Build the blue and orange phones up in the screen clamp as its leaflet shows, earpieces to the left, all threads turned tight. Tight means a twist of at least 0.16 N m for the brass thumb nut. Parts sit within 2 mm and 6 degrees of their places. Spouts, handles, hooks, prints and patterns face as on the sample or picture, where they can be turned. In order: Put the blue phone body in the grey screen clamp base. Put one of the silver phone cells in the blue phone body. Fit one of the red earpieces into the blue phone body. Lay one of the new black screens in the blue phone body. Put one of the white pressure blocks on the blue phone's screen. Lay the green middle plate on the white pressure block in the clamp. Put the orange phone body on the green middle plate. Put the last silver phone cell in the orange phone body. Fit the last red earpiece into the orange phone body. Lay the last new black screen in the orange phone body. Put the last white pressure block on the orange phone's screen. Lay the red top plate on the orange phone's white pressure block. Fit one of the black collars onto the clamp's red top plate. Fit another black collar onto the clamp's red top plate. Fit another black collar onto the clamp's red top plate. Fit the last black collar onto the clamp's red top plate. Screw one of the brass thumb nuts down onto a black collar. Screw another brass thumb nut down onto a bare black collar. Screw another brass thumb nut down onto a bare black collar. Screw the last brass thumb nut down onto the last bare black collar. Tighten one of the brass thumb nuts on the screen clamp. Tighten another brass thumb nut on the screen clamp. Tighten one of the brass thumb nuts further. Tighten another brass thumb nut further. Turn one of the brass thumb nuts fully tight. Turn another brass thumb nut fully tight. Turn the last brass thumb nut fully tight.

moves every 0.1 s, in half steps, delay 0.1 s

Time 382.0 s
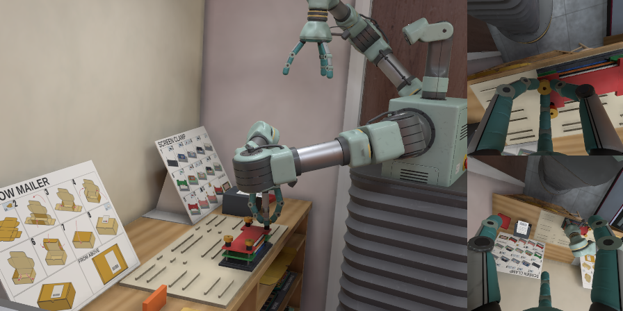C512 R562517658500600500447500415142t500418647i571541647m429541647e609487700 L531622616510599493488495401018t500517647i516490647m487492646e518571551

L506500505497632501500t501488494
L507500504497638501500t501488494
L508500502498640499500
L508500502498638499500
L509500500498638499500
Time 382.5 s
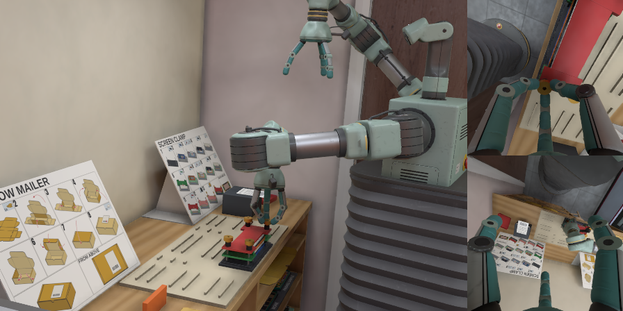C512 R562517658500600500447500415142t500418647i571541647m429541647e609487700 L532622617499599487409494459018t500517646i516490646m487492646e515561557

L510498498500638500500
L508498497500640500500
L509500496500640500500
L507500495498638499500
L505498494498636499500
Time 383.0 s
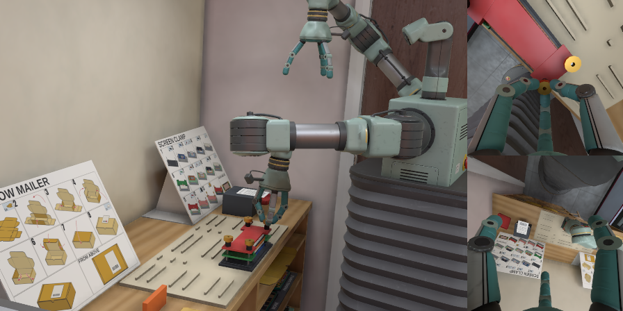C512 R562517658500600500447500415142t500418647i571541647m429541647e609487700 L533622617488599495422494562018t500517646i516490646m487492646e514552556

L505498494498636499500
L504498493500636500500
L501498494500638500500
L501498494500638500500
L500498496500638500500e508468470
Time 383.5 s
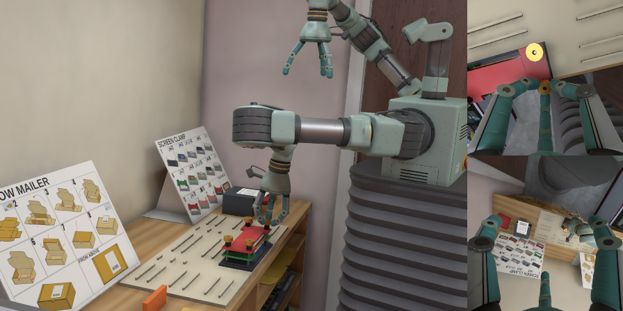C512 R562517658500600500447500415142t500418647i571541647m429541647e609487700 L533622616490599508518494598018t500517646i516490646m487493646e515545549

L498498495500636500500
L497498496498634499500
L496498498499632502500t501488495i486511492m509505496
L496498498499632502500
L497498501500632500500
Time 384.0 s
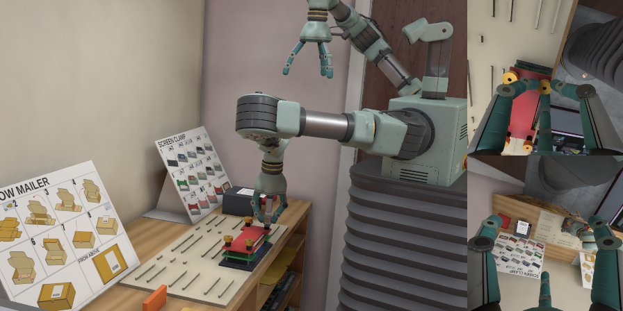C512 R562517658500600500447500415142t500418647i571541647m429541647e609487700 L532622615501599513594495532018t500518647i517491646m487492646e517539544

L496498503498632499500
L496498503498630499500
L498498504500616500500
L501498503500594500500
L501498503499560502500e497484528
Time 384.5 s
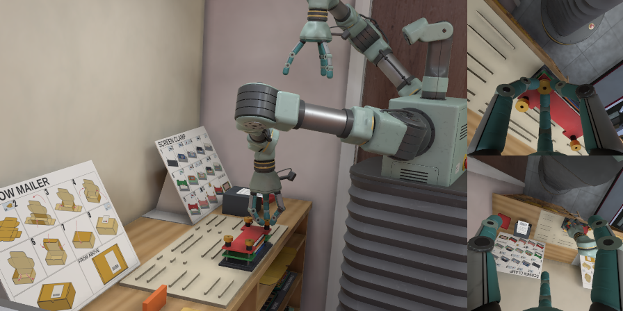C512 R562517658500600500447500415142t500418647i571541647m429541647e609487700 L531622616512599506579494439018t500517647i517491646m487492646e517533549

hold
hold
L503498499500502500500
hold
hold
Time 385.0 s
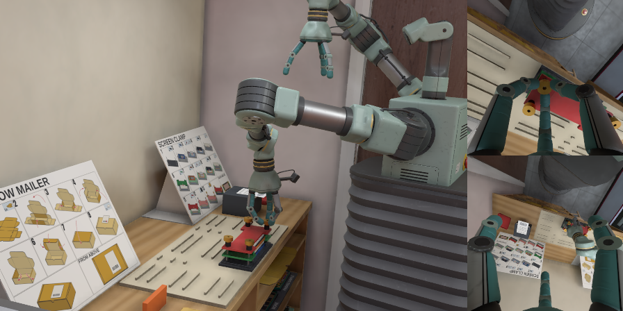C512 R562517658500600500447500415142t500418647i571541647m429541647e609487700 L531622616512599503566494425018t500517647i517491646m487492646e517531552

L503498499500492500500t501489495i487509493m508504496
L503498499500482500500t500495498i494504497m504502498
L504498497500464500500t500501500i501500500m499500500
L504498497500444500500t500502500i501499500m498500500
L506498496500414500500t500503500i502498500m497499500
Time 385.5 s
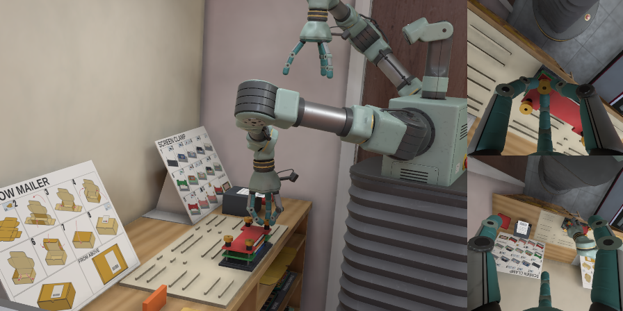C512 R562517658500600500447500415142t500418647i571541647m429541647e609487700 L531622616512599505576494436021t500519647i519490647m486491646e517532551

L506498496499390502500t500504500i502498500m496498500
L509498500498376504500t500509499i506495499m491495500e499538475
L508498502496370504500i506496499m492495500
L509498504492368503500t500505500i503498500
L506498505490368502500
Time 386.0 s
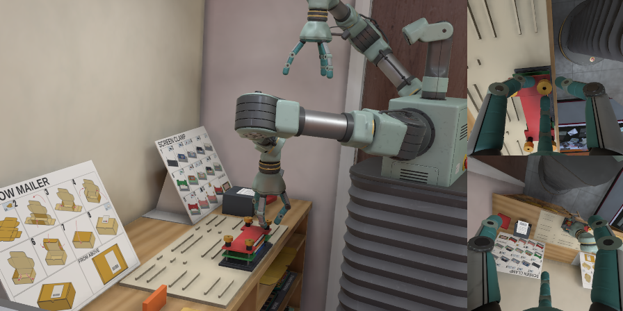C512 R562518658500600500447500415142t500418647i571541647m429541647e609487700 L532622615504599510600495508037t500527646i524486646m479488646e517538545

L506500505491370500500
L504500504492370498500
L503500504493370496500
L501498503494368495500
L502498501496368496500
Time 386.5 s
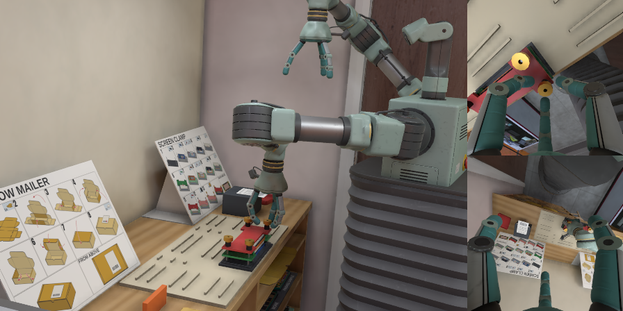C512 R562517658500600500447500415142t500418647i571541647m429541647e609487700 L532623616498600502534499594040t500529647i525486647m476486646e515544549

L502498501499370497500
L504498502500370500500
L504498502500370500500e500526496
L504496502500368500500
L502496501500368500500e501520498
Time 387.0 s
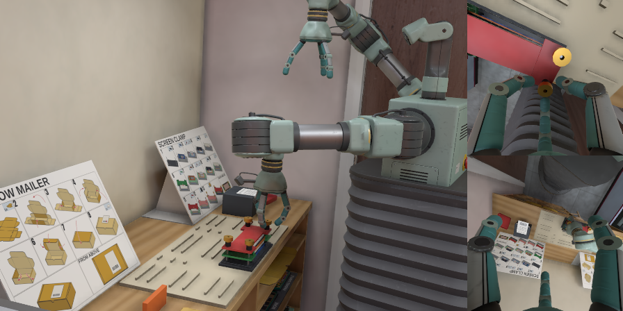C512 R562517658500600500447500415142t500418647i571541647m429541647e609487700 L532623616500600500437500577040t500529647i525486647m476486646e515551549

L503498499500370500500
L503498499499370502500
L504498500499370502500
L504498502501370503500t500496500i496502500m503502500
L504498502502370501500t500495500m504502500
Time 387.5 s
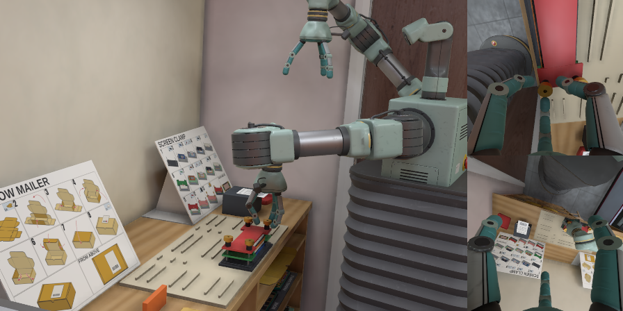C512 R562517658500600500447500415142t500418647i571541647m429541647e609487700 L532623616500600499401500485040t500528647i525486647m476486646e516557549

L503496499502368501500t500499500i498501500m501501500e505532498
L503496499500368500500t500495499i493504498m506504498
L502496501500372500500t500498499i498501499m502501499
L504498502500392500500t500495498i494504497m506503498
L504498502500420500500t500496501i497501501m502501501
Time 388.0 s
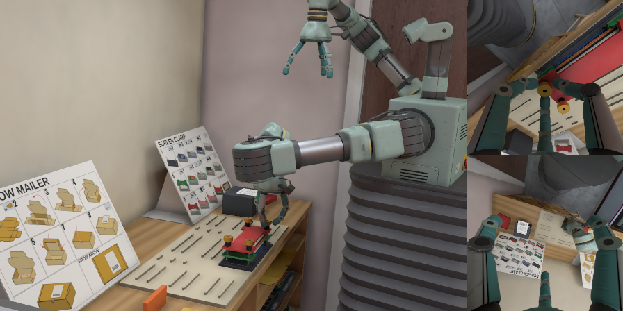C512 R562517658500600500447500415142t500418647i571541647m429541647e609487700 L532623616500600500461500408027t500522646i518489646m481489645e517565548

L504498500500456500500t500498501i498501501
L503498499500490500500t500498501i503498501m497499501
L503498499500524500500t500495500
L502498501500552500500
L502496501500584500500t500499500i499500500m501500500
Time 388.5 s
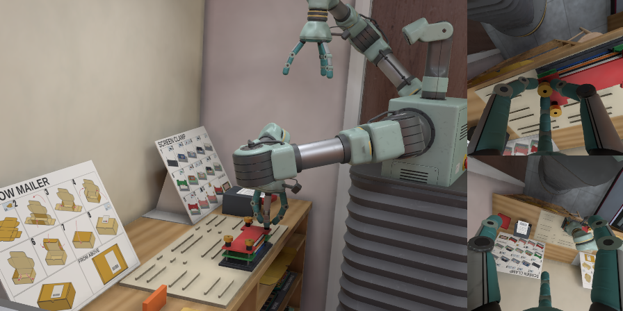C512 R562517658500600500447500415142t500418647i571541647m429541647e609487700 L532623616500600500478500402025t500518647i519489646m481489646e518568548

L501496503500610500500t500497498i493504498m506503498
L504496502500626500500t500492495i488507495m511506495
L504498502500632500500t500489495i487508494m513507494e493458505
L504496502500632500500t500490495i490506495
L504496502500632500500m511506495
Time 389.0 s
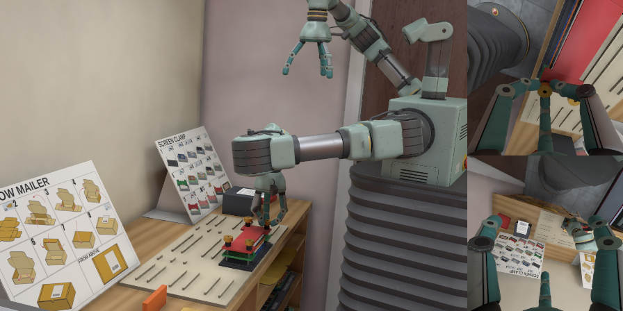C512 R561518658500600500447500415142t500418647i571541647m429541647e609487700 L532623616500600500415500447019t500517646i515492645m484491645e516561548

L504496502500632500500m510506495
L504496500500632500500
L504496500500632500500
L504496500500630500500
L504496500500630500500
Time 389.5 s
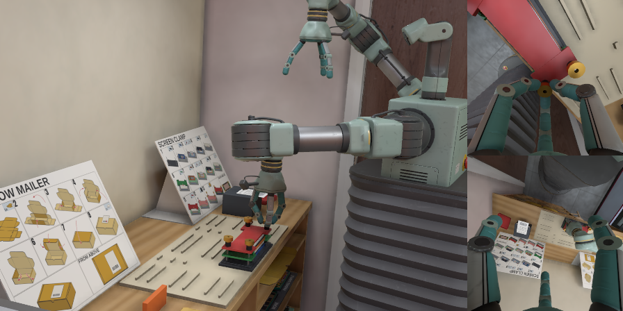C512 R562517658500600500447500415142t500418647i571541647m429541647e609487700 L532623616500600500411500546019t500517646i515492645m484491645e515553549

L504496500500630500500
L504496500500632500500e499466511
L504496500497632501500
L504496500497632501500
L504496497498632499500
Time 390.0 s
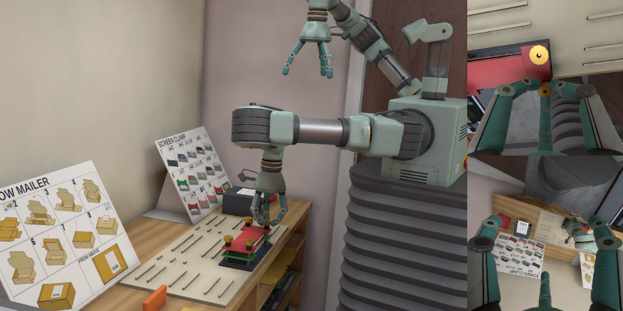C512 R562518658500600500447500415142t500418647i571541647m429541647e610488700 L532623616500600500505500600019t500517646i515492645m484491645e515546551

L504496497500632500500
L504496497500630500500
L503496499500630500500
L503496499498630499500e501466516
L501496498498632499500m509507495
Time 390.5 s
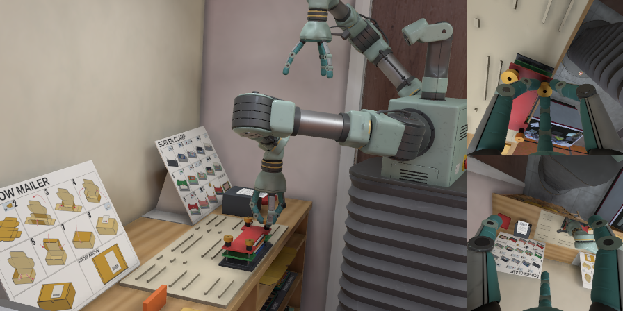C512 R562517658500600500447500415142t500418647i571541647m429541647e610487700 L532623616500600500588500547019t500517646i515492645m484491645e515539553

L501496498500632500500
L501496498500632500500
L503496499499632502500
L500496500499632502500
L500496500499628502500
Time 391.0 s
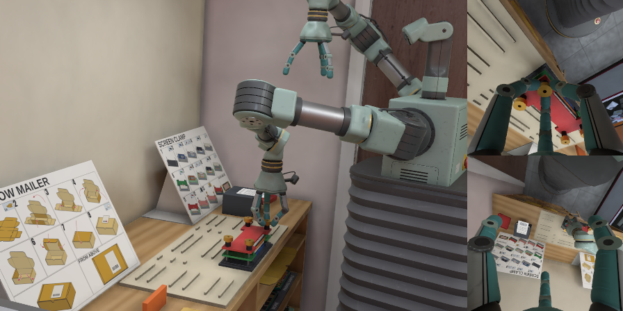C512 R562518658500600500447500415142t500418647i571541647m429541647e609487700 L532623616500600500585500447019t500517646i515491645m484492645e516532556

L500496500500608500500
L502496501500582500500
L502496501500548500500
hold
Lt500493497i495503497m506504497
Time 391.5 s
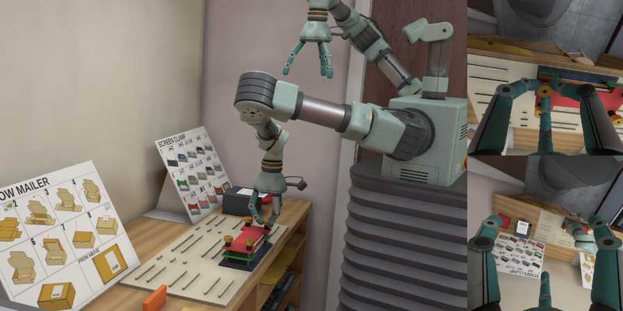C512 R562517658500600500447500415142t500418647i571541647m429541647e609487700 L532623616500600500533500405019t500517646i515491645m484492645e517528558

Li494504497
Lt500492496i493505496m508505496
L502496501499498502500t500495498i496503498m504503498
L502496501499492502500t500498499i499501499m501501499
L502496501500482500500t500501500i500499500m499500500e500498504
L502496501500464500500t500502500i501499500m498499500
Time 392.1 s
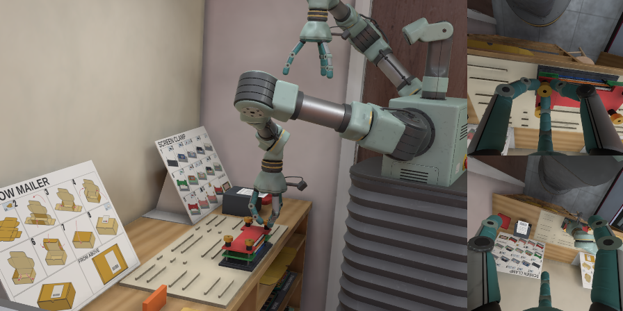C512 R562517658500600500447500415142t500418647i571541647m429541647e609487700 L532623616499600500533500406020t500518646i516491645m484491645e517528558

L502496501500444500500t500503500i502498500m497498500
L502498501500412500500t500503500i503498500m497498500
L503498499500386500500i502498500m499499500
L503498499500370500500t500503500m499499501
L504498500502366501500i501499501m499499501
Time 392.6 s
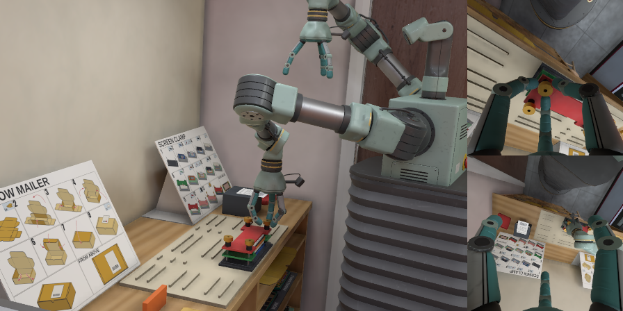C512 R562518658500600500447500415142t500418647i571541647m429541647e609487700 L532623616500600500569500428028t500522647i519490645m480490645e516530557

L504498500502366501500t500502500i502499501
L504498500502364501500m499499501
L504498500500364500500
L503498499500364500500m499499500
L503498499500364500500e499526497
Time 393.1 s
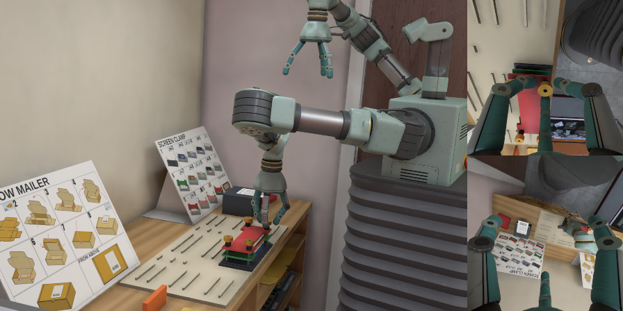C512 R562517658500600500447500415142t500418647i571541647m429541647e609487700 L532623616500600500594500535032t500525647i521488646m479488647e515538553

L502498501499364502500
L504496502499366502500
L504496502502366501500
L504496500502364501500
L503498499502364501500
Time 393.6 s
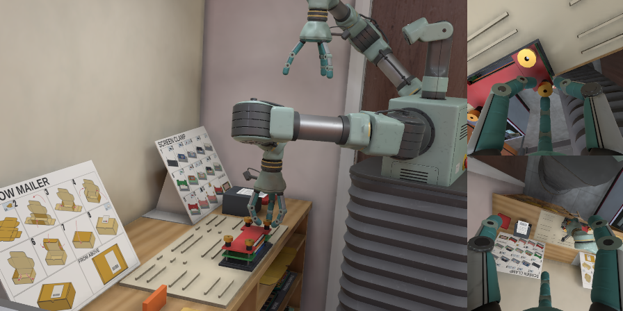C512 R562517658500600500447500415142t500418647i571541647m429541647e609487700 L532623616500600500514500599033t500525647i521488646m478488646e515544551

L503498499500364500500
L502498501500366500500
L504498502500364500500
L504498502499364502500
L504498500499364502500
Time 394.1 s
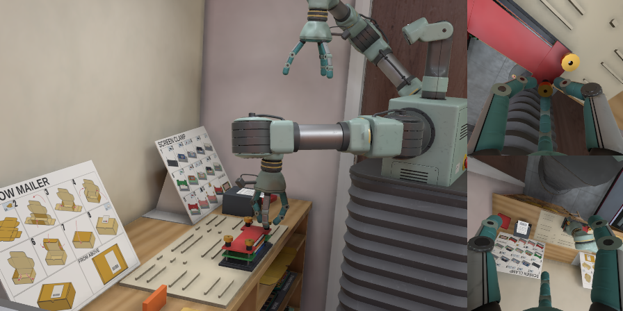C512 R562517658500600500447500415142t500418647i571541647m429541647e609487700 L532623616500600500420500560033t500525647i521488646m478488646e515552549

L504498500501366503500e502528496
L502498501502366501500t500496499i496502499m505502499
L502496501502364501500t500498500i499500500m501501500
L502496501500364500500t500496499i495503499m505503499
L504498500500368500500t500498501i498501501m502501501
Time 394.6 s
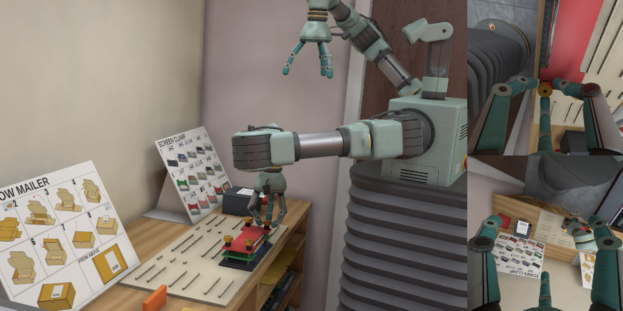C512 R562517658500600500447500415142t500418647i571541647m429541647e609487700 L532623616500600500409500458028t500522646i519489646m481489646e516560548

L504498502500388500500t500496501i497502501m503502501
L504498502500416500500t500496501i497502501m503502501
L502498501500456500500t500495500i496503500m505503500
L504498500500490500500t500499499i499500499m505503499
L504498500500524500500t500495498i495502498m505503498
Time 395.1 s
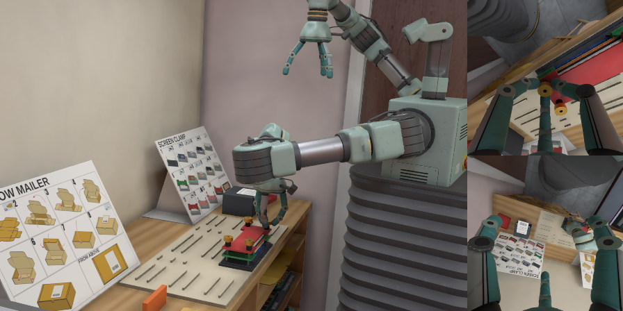C512 R562517658500600500447500415142t500418647i571541647m429541647e609487700 L532623616500600500466500406021t500519648i517491647m484491647e517566548

L504498500500552500500t500491496i489505495m509506495
L503498499500584500500t500490496i489506495m511506494
L502496501499610502500
L504496502499626502500
L504496502500630500500i490507495m512505494
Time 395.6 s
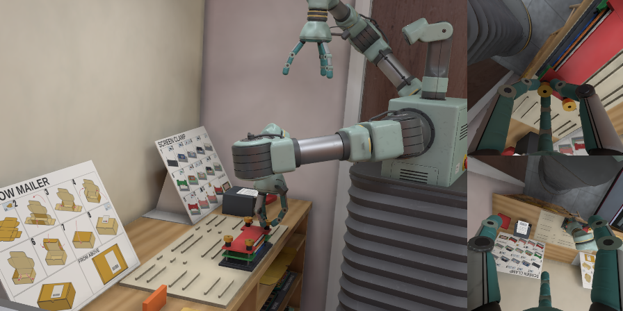C512 R562518658500600500447500415142t500418647i571541647m429541647e609487700 L532623616500600500428500431019t500518647i515491647m484492647e517563548

L504496502500632500500t500490495i489508494m513506493e495458506
L503496499500632500500t500488495i487508493m514507492
L504496500500632500500m515507492
L504496500498630499500t500488495
L504496500498630499500
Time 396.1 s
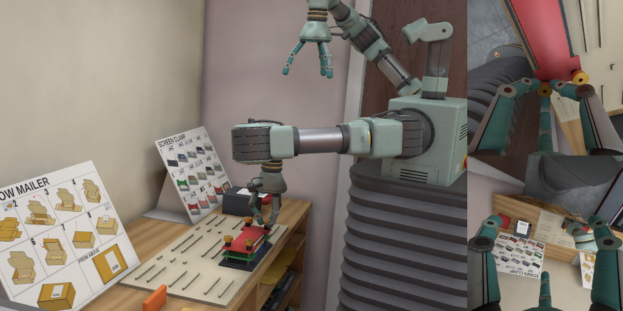C512 R562517658500600500447500415142t500418647i571541647m429541647e609487700 L532623616500600500404499527019t500518647i515492647m485492647e516554549

L503496499498632499500
L503496499500632500500
L503496499500632500500
L503496499500630500500
L503496499500632500500
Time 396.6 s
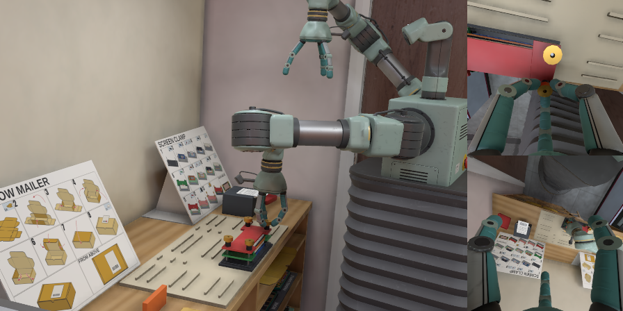C512 R562517658500600500447500415142t500418647i571541647m429541647e609487700 L532623616500600500474500597019t500517647i515492647m485492647e515547550

L503496499500632500500e501464516
L503496499499632502500
L503496499499630502500
L503496499500630500500
L503496499498632499500
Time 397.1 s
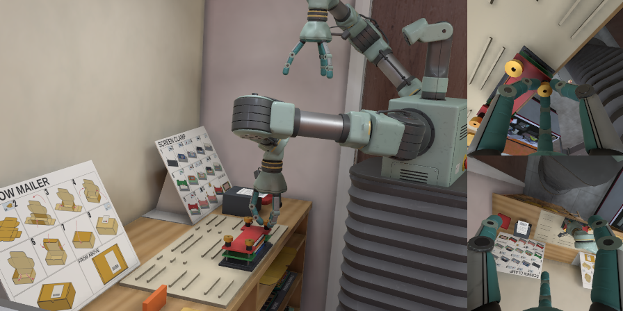C512 R562517658500600500447500415142t500418647i571541647m429541647e609487700 L532623616499600500570500571019t500518647i515492647m485492647e515540553

L503496499498632499500
L502496501499632502500
L502496501500630500500
L502496501500632500500
L502496501500632500500t500490496i489508494m513506494
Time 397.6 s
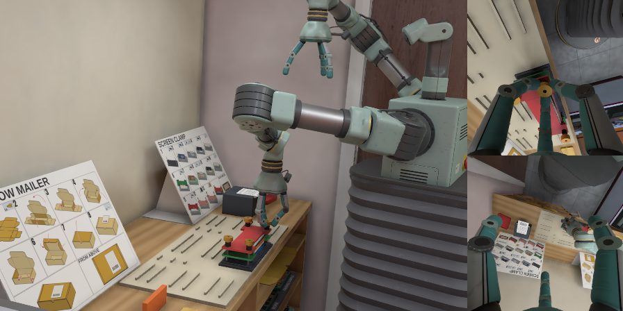C512 R562517658500600500447500415142t500418647i571541647m429541647e609487700 L532623616500600500597500476019t500517647i515491647m485492647e516533555

L502496501499632502500t500492496i491507495m511504495e504466522
L502496501499628502500m512503495
L502496501497608501500i492508495m512502495
L502496501498582499500i492509495m512501495
L502496501500548500500
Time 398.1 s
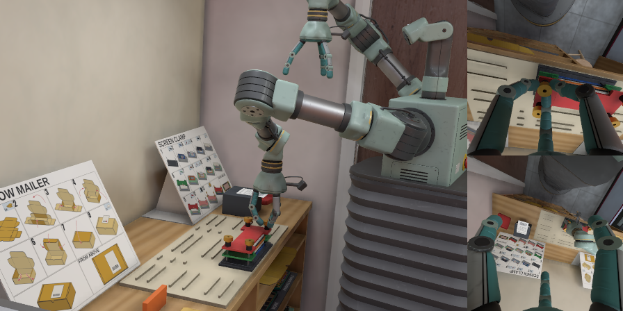C512 R562517658500600500447500415142t500418647i571541647m429541647e609487700 L532623616500600500540500408019t500517647i515490647m484493647e517527559

L504496500500522500500
L504496500t500491496i490511494m514501494
Lt500490496i489512493m515502493
Lt500489495i487512492m517503492
hold
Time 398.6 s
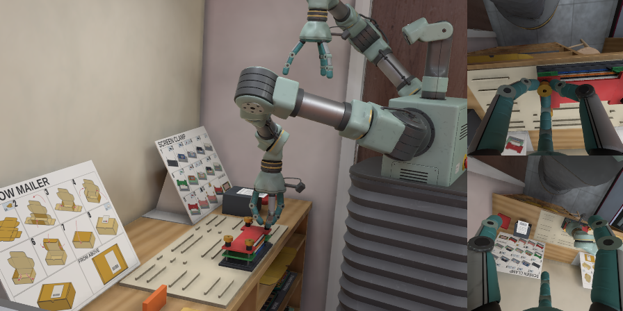C512 R561518658500600500447500415142t500418647i571541647m429541647e609487700 L532623616500600500512500401018t500517647i515490647m485493647e517525560

Lm516502492
Li488512492
L504494500
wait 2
L506494501500494500500t500495498i494507497m509501497
L506494501500482500500t500501500i499500500m500501500
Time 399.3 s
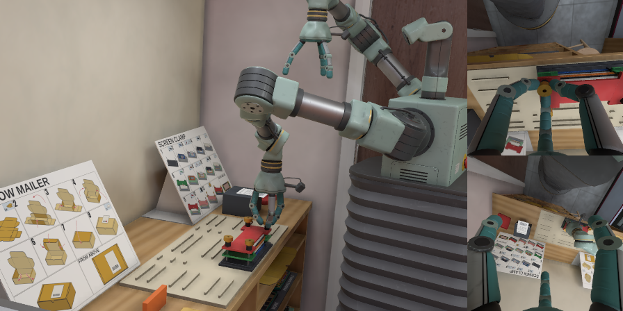C512 R561518658500600500447500415142t500418647i571541647m429541647e609487700 L532623616500600500512500401018t500517647i515490647m485493646e517525560

L504496500502462501500t500502500i501499500m499499500
L504496500502442501500t500502500i502499500m498499500
L504496500500410500500t500503499i503498499m498498499
L504496502500384500500t500505499i505497499m495497499
L502498501500366500500t500505500i504498500m495496499
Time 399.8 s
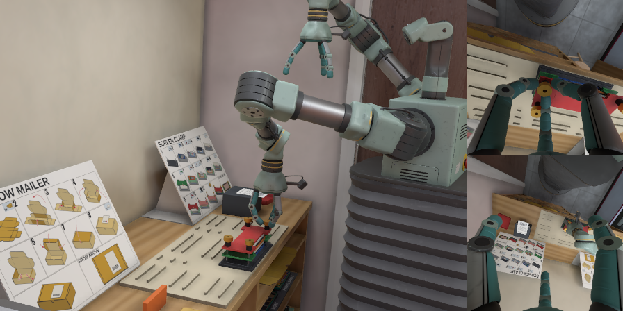C512 R562517658500600500447500415142t500418647i571541647m429541647e609487700 L532623616500600500554500416026t500521646i518489647m482490647e517528558

L503500499500360500500m497497500
L503498499500360500500
L503498499501360503500
L502498501501360503500e496528489
L504498502500360500500
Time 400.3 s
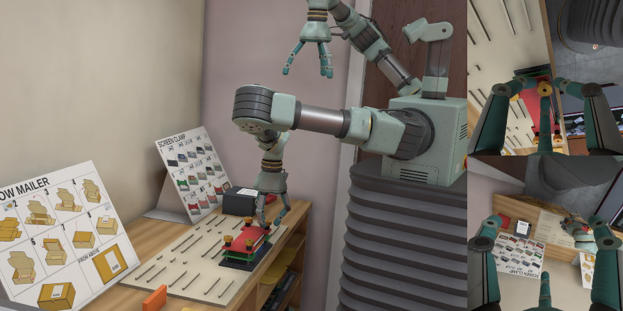C512 R562518658500600500447500415142t500418647i571541647m429541647e609487700 L532623616500600500600500509034t500525647i521487647m478487646e516535554

L504496502500360500500
L504496500500360500500
L503498499501360503500
L503498499502360501500
L503498499502360501500
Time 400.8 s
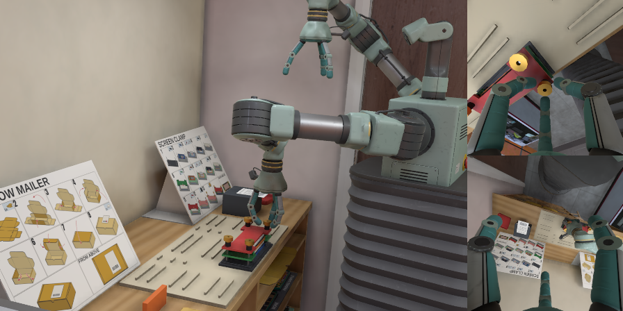C512 R562517658500600500447500415142t500418647i571541647m429541647e609487700 L532623616500600500547500588034t500525647i521487647m478487646e515542552

L504498500500360500500e499530493
L504498502500360500500
L504498502500360500500
L502498501499360502500
L502496501499360502500
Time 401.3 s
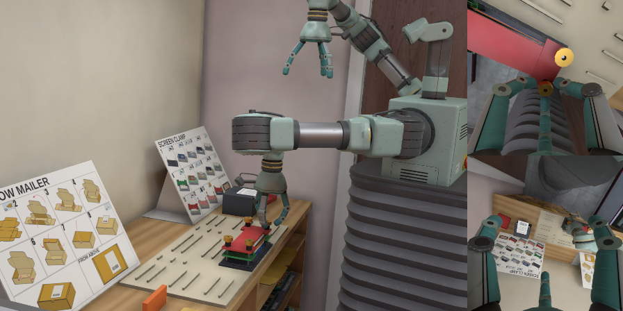C512 R562517658500600500447500415142t500418647i571541647m429541647e609487700 L532623616500600500433500574034t500525647i521487647m478487646e515550550

L502496501501360503500
L504498500502360501500t500498500i499501500m502501500
L504498500502360501500t500496499i495504498m504503499e504532497
L504498500500360500500t500499500i499501500m502501500
L502496501500360500500
